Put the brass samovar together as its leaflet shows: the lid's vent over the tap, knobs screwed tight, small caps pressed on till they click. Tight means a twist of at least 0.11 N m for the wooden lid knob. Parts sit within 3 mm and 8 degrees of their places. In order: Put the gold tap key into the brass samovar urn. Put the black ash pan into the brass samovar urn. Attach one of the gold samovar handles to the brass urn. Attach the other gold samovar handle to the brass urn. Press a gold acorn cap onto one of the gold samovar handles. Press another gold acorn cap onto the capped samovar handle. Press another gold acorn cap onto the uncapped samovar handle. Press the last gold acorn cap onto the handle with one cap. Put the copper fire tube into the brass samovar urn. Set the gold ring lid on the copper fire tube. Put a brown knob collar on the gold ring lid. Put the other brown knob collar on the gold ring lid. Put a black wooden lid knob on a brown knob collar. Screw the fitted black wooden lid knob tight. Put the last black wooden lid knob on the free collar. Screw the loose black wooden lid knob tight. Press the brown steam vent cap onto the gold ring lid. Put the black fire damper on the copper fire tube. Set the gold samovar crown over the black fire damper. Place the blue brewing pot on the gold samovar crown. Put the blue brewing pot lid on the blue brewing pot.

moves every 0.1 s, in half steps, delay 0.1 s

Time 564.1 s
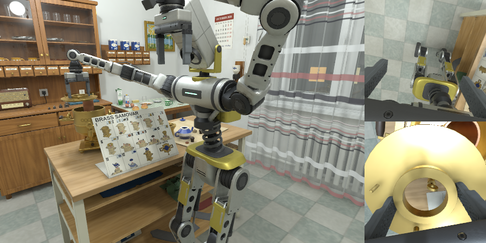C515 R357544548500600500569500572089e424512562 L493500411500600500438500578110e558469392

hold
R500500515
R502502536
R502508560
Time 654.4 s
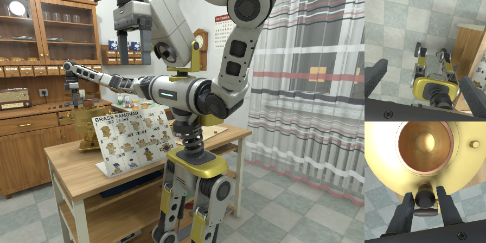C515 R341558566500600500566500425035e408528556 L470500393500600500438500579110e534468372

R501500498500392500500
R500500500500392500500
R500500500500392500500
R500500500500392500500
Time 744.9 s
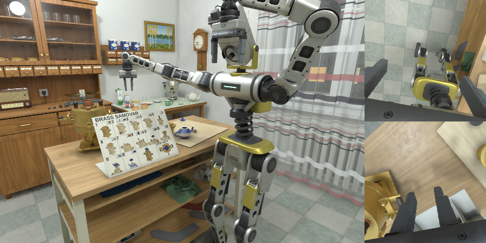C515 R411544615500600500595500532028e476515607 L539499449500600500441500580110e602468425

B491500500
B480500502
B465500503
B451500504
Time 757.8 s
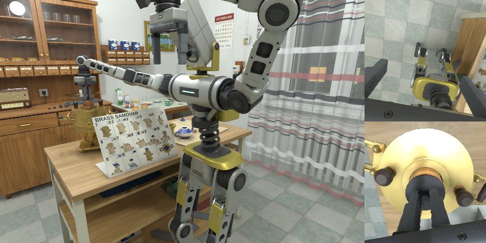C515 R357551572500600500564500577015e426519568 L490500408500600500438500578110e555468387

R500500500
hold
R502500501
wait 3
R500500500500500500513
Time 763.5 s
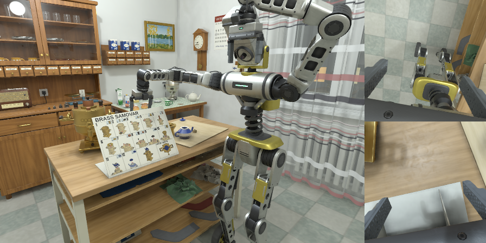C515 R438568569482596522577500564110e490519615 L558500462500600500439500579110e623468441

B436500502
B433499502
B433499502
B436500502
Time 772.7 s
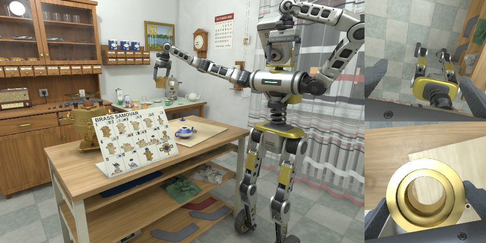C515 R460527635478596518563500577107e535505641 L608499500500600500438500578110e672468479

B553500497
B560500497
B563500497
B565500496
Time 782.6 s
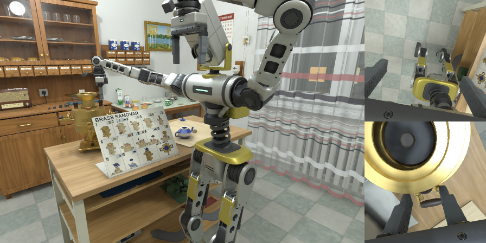C515 R376551579500600500465500594041e444519584 L504500420500600500439500579110e569468399

R501432498
R500418496500496500540
R501424483499480502540e494448478
R503440473498460504540e503454488
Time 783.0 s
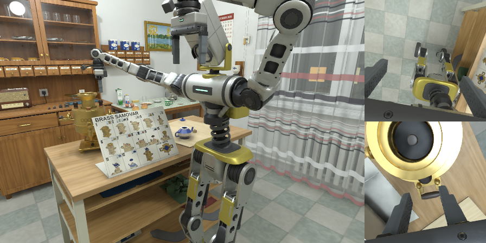C515 R376539579500600500464500593052e441513580 L504500420500600500439500579110e569468399

R504462467498440506529e508476497
R503484462496426505500e504496500
R503496458493420506500e502504505
R505498454493420506500
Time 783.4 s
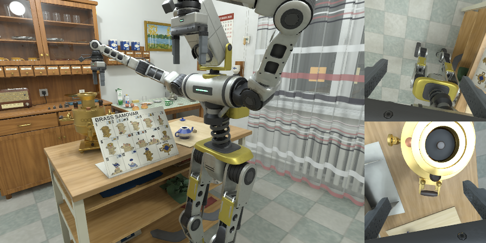C515 R376530572497600497431500572110e442507579 L504500420500600500439500579110e569468399

R507500453492420503500
R510502452493420501500
R508500451491418500500
R507500453491418500500
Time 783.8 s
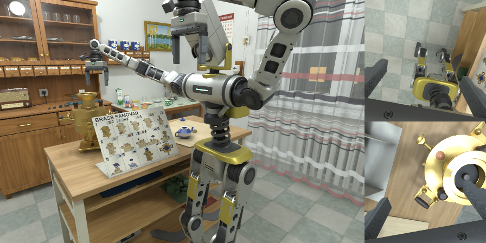C515 R378530562498600490402500521110e442508579 L504500420500600500439500579110e569468399

R509500454491418500500e492486483
R511500455492420499500e492478479
R511498455493420497500e490474474
R511498455493418495500e488472467
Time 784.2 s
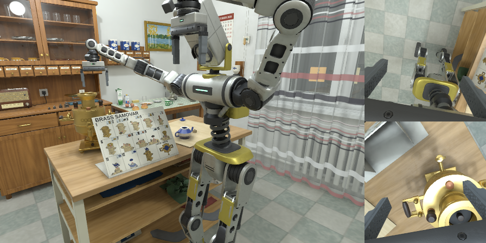C515 R380530551508599485410500455110e439504574 L504500420500600500439500579110e569468399

R510500456493418495500e488468462
R509500458494420493500e489464454
R509500458494420493500e488464451
R510502461496418494500e489466450
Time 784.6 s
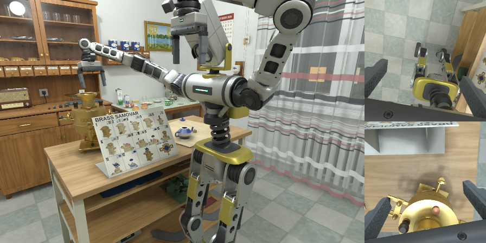C515 R382530543519597488445501417110e437499567 L504500420500600500439500579110e569468399

R509508469497418492500e491474450
R507516475499424493500e490484458
R504548476500448496500e488512488
R503580477499474497500e486542518
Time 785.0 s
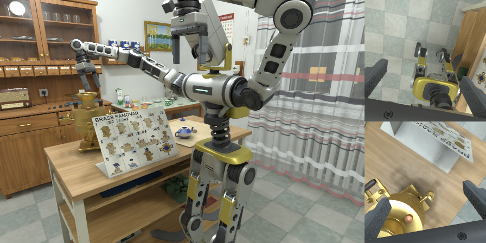C515 R383531535528596500500500400110e435493557 L504500420500600500439500579110e569468399

R502596490e488560534
R501590498e489558530
R500570500e493544521
R500546500e494530513
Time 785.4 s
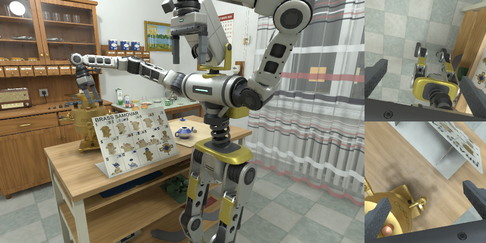C515 R384551533529596503512500401110e432506563 L504500421500600500439500579110e569468399

R500522500
R500508500
hold
hold
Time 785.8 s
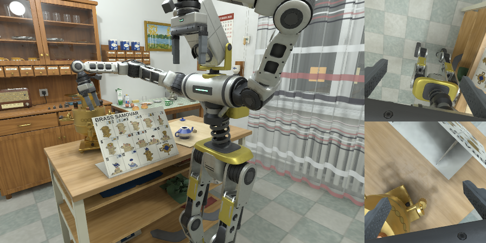C515 R384556533529596503511500401110e432508564 L504500420500600500439500579110e569468399

B497500500
B488500499
B475500499
B462500498
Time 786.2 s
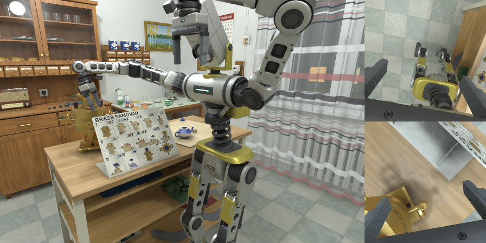C515 R386556534529596503511500401110e434508565 L505500422501600500439500579110e570468400

B452500498
B444500497
B438500497
B435500496
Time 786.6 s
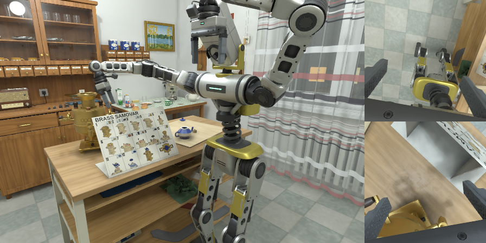C515 R406556551529596503510500401110e455508582 L525500438500600500439500580110e589468416

B435500496
B438501497
B443501497
B451500497
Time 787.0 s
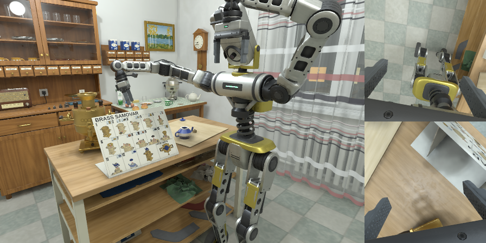C515 R426556567529596502510500400110e472508595 L543499453500600500440500580110e605468428

B461500498
B474500499
B487500499
B493500500
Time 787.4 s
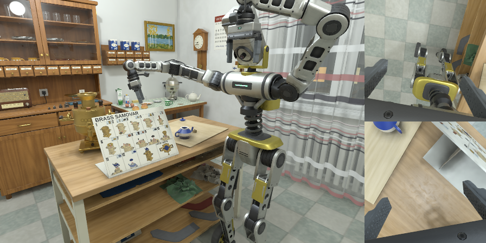C515 R438556577529596502509500400110e486508606 L555499462500600500441500580110e619468439

B488500501
B475500501
B461500501
B450500502
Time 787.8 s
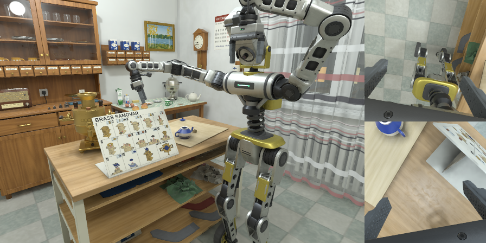C515 R443556580529596503509500400110e491508609 L560500465501600500440500580110e623468442

B442500502
B437500502
B434500502
B435499503
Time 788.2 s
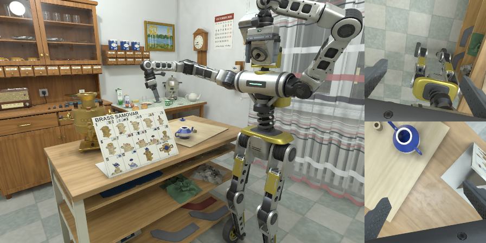C515 R463556595529596503510500400110e509508623 L581500480500600500440500580110e642468456

B438499503
B445500502
B453500502
B464500501
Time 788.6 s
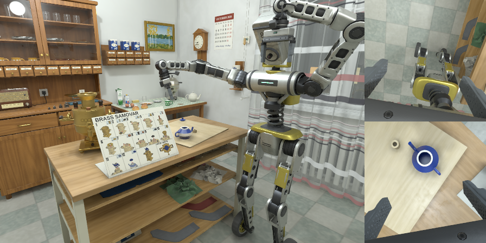C515 R483556609529596503510500401110e529508638 L602499496500600500439500580110e664468473

B476500501
B489500500
hold
hold
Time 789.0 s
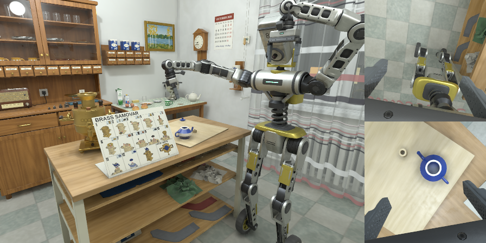C515 R490556614529596503511500401110e538508645 L609499502500600500439500579110e674468480

hold
hold
hold
hold
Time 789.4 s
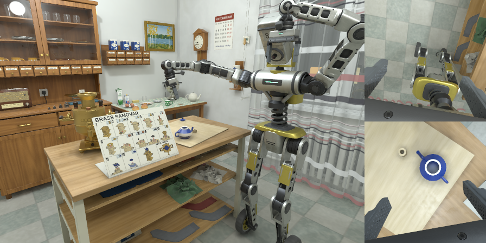C515 R490556614529596503511500401110e538508645 L609500501500600500439500579110e673468479

R497514497
R496530494
R493548491500498500500
R490562487
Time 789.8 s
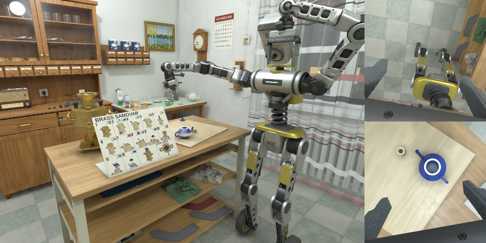C515 R489560613529596503511500401110e538509644 L609500501500600500439500579110e673468479

R487576484500498500500
R486586483500498500500
R485592480500496500500e483542473
R486590481e483546473
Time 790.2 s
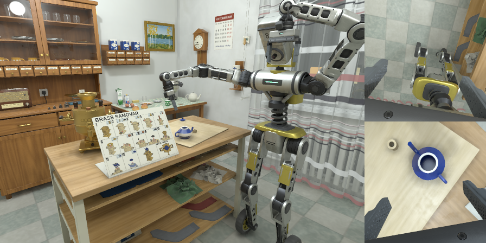C515 R487577610529596504513500401110e535514641 L609500501500600500439500579110e673468480

R489580486500498500500
R490568489499498502500
R493550491
R498534495
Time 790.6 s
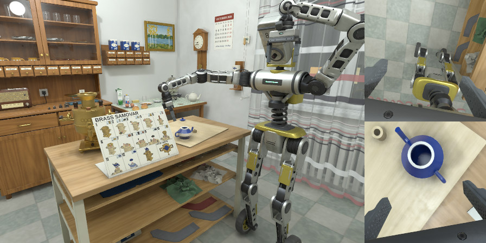C515 R484593607529596504515500401110e532522635 L609500501500600500439500579110e673468479

R500518500
hold
hold
hold
hold
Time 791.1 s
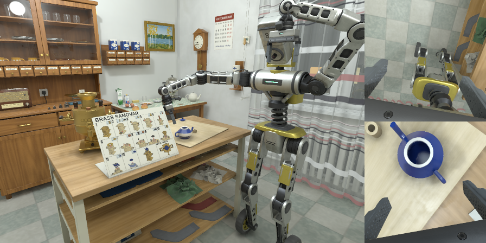C515 R484596607529596504515500401110e531525634 L609500501500600500439500579110e673468479

hold
R498500499
hold
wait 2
R514506502
